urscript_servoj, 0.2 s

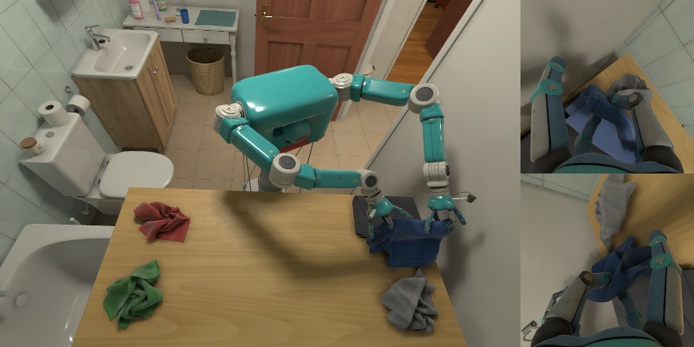R joints 95 5 -79 56 47 -56 -78, 633 135 1026, 74 26 -62, -67 37 -65, 2, tips 0 2 119, 75 0 122, 0 17 119, -77 0 122. L joints 99 59 -113 76 -113 20 53, 716 328 1023, 79 -11 -60, 58 -19 79, 2, tips 0 9 122, 76 0 122, 0 -7 117, -76 0 122. Torso joints 449. Base. Camera 745 -487 1881, -50 27 -82, 42 91 4
servoj([1.6603, 0.0919, -1.3787, 0.9836, 0.8149, -0.9710, -1.3649]) # right
rq_move(251) # right
set_thumb([0.000, 0.002, 0.119]) # right
set_index([0.075, 0.000, 0.122]) # right
set_middle([0.000, 0.017, 0.119]) # right
set_ring([-0.077, 0.000, 0.122]) # right
servoj([1.7200, 1.0297, -1.9764, 1.3351, -1.9808, 0.3536, 0.9241]) # left
rq_move(251) # left
set_thumb([0.000, 0.009, 0.122]) # left
set_index([0.076, 0.000, 0.122]) # left
set_middle([0.000, -0.007, 0.117]) # left
set_ring([-0.076, 0.000, 0.122]) # left
set_torso([0.449])
set_base([0.000, 0.000, 0.0000])

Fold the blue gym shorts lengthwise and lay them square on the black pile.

servoj([1.6399, 0.0911, -1.3785, 1.0282, 0.7980, -0.9820, -1.3182]) # right
rq_move(255) # right
set_thumb([0.000, 0.025, 0.097]) # right
set_index([0.076, 0.000, 0.121]) # right
set_middle([0.000, -0.017, 0.092]) # right
set_ring([-0.078, 0.000, 0.121]) # right
servoj([1.6529, 1.0817, -1.9019, 1.4185, -2.2243, 0.4002, 1.1054]) # left
rq_move(255) # left
set_thumb([0.000, -0.019, 0.097]) # left
set_index([0.075, 0.000, 0.122]) # left
set_middle([0.000, 0.023, 0.090]) # left
set_base([0.000, 0.000, -0.0003])
